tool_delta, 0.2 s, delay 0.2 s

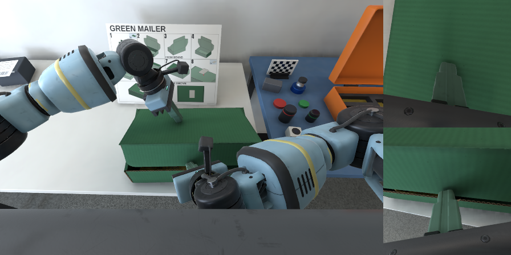R -3 459 203, -23 74 63, 94 1 33, 0. L -40 437 351, 42 90 -11, -3 -10 -99, 0. Base. Head 0 54. Camera 1378, 0 81 58, 100 0 0

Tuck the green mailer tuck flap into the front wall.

R500501505500502501500 L499501503500500500500 B500500500 E500499
